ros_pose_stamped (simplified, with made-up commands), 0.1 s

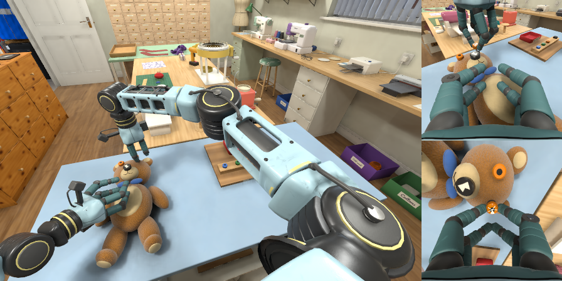R 612 -197 116, -2 -5 -100, 97 -25 0, 14, tips 19 -14 130, 19 16 132, -19 6 128, -19 -5 128. L 522 -86 115, 39 -86 -33, -91 -42 1, 19, tips 19 18 131, 19 -18 131, -19 -18 131, -19 18 131. Base. Head -44 39. Camera 112 -59 554, 55 -54 -64, -70 -72 0
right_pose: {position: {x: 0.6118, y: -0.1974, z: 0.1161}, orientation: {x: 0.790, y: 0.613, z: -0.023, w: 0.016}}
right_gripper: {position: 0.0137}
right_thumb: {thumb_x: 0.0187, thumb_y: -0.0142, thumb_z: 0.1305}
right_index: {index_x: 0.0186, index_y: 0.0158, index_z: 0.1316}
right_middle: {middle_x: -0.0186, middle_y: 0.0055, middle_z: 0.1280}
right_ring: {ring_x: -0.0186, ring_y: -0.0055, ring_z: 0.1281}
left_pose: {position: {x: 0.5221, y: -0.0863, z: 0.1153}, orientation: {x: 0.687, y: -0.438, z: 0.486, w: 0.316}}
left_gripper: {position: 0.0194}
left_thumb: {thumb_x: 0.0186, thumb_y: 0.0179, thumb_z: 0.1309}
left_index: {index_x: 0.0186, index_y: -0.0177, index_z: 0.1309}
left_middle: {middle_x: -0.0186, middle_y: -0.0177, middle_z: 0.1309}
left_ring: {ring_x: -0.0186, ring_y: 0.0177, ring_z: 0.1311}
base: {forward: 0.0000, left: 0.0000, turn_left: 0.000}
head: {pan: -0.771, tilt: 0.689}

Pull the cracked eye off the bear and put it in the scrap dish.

right_pose: {position: {x: 0.6127, y: -0.1983, z: 0.1296}, orientation: {x: 0.790, y: 0.613, z: -0.023, w: 0.015}}
right_gripper: {position: 0.0000}
right_thumb: {thumb_x: 0.0187, thumb_y: -0.0057, thumb_z: 0.1280}
right_index: {index_x: 0.0186, index_y: -0.0012, index_z: 0.1246}
right_middle: {middle_x: -0.0186, middle_y: 0.0000, middle_z: 0.1256}
right_ring: {ring_x: -0.0186, ring_y: 0.0000, ring_z: 0.1256}
left_pose: {position: {x: 0.5227, y: -0.0863, z: 0.1071}, orientation: {x: 0.689, y: -0.443, z: 0.482, w: 0.310}}
left_gripper: {position: 0.0199}
left_thumb: {thumb_x: 0.0186, thumb_y: 0.0176, thumb_z: 0.1309}
left_index: {index_x: 0.0186, index_y: -0.0184, index_z: 0.1314}
left_middle: {middle_x: -0.0186, middle_y: -0.0184, middle_z: 0.1314}
left_ring: {ring_x: -0.0186, ring_y: 0.0216, ring_z: 0.1329}
base: {forward: 0.0000, left: 0.0001, turn_left: 0.000}
